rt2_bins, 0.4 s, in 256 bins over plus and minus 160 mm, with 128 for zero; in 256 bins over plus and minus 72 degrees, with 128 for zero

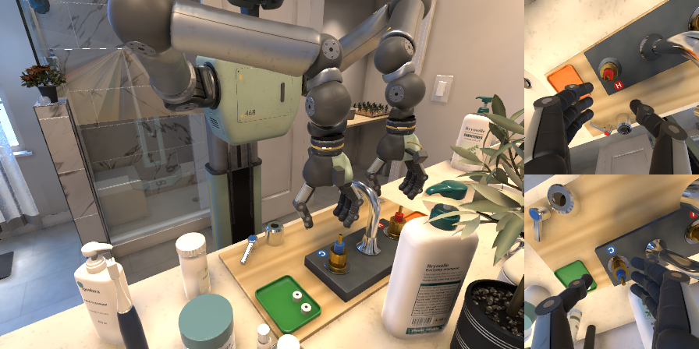R 524 -103 147, 4 5 -100, 33 94 6, 57, tips 0 -38 145, 23 36 147, 0 37 147, -23 36 146. L 524 118 148, 5 4 -100, -53 -85 -6, 54, tips 0 37 145, 23 -35 146, 0 -35 146, -23 -35 146. Base. Camera 863 -468 467, -77 48 -41, 53 85 -1

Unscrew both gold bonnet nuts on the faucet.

0 151 133 128 131 130 87 140 128 128 128 128 128 128 128 128 128 128 128 128 150 122 128 131 129 83 144 128 128 128 128 128 128 128 128 128 128 128 128 128 128 128
